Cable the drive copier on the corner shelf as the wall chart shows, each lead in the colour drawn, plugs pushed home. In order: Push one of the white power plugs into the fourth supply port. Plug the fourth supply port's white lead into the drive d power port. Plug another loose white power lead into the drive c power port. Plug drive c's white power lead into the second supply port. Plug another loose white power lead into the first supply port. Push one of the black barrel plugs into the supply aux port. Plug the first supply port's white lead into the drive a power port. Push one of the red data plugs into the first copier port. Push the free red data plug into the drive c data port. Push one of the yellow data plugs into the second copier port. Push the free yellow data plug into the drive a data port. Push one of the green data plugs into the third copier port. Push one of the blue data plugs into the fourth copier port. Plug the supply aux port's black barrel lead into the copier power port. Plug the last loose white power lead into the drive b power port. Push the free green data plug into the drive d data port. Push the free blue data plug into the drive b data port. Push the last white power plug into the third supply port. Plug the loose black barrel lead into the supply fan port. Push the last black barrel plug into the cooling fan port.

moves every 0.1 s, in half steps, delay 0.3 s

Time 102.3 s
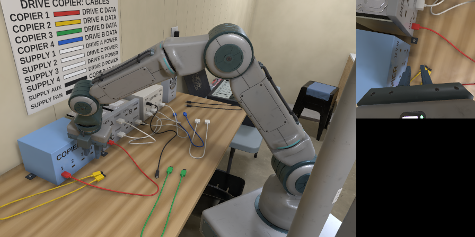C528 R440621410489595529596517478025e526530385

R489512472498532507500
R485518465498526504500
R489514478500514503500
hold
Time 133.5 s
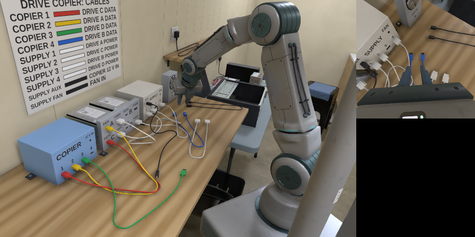C528 R510618511489589545597500522025e557521421

R483512505
hold
hold
hold
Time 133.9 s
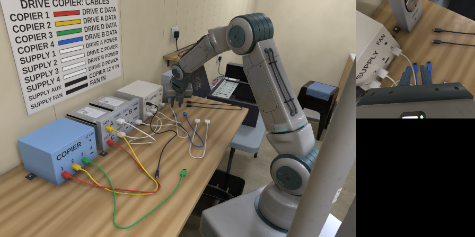C528 R503624517493588546599500516025e549526426

R517508501487500498500
R532518503476500497500
R529526506479500497500
R515528502487500498500
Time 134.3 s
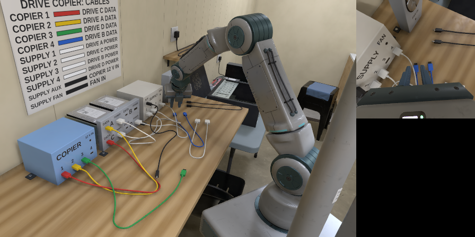C528 R503625517493589546599500516025e548527426

R500526497
R492520499501500501500
R483512499504500502500
R478506496506500500500
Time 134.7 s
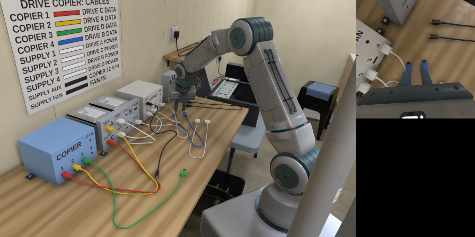C528 R508631518495594534599500516025e551530434

R479506497513500502500
R485510498518500503500
R493512498515500502500
R496514498510500502500
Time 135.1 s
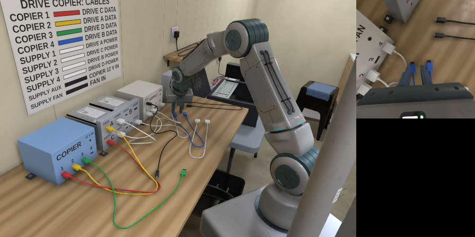C528 R505633517494593537599500516025e549531433

hold
hold
hold
hold
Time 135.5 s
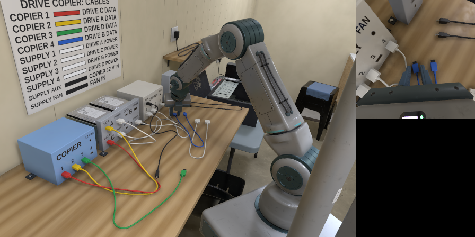C528 R503635517492589546599500516025e544531430

hold
R500500500500500500475
hold
hold
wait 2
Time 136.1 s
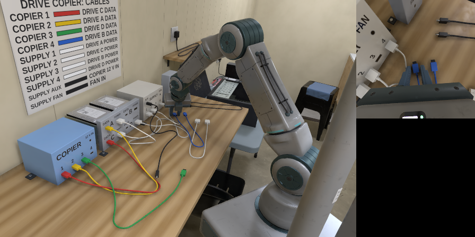C528 R503635517492589546599500516017e544531430

hold
R510492502500498500500
R524474506500496500500
R525470504500496500500
R514482501
hold
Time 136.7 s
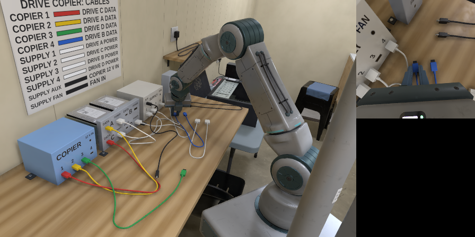C528 R504635517492588546599500516015e545530429

hold
R501500501
R522490491500494500500
R554472476500486500500
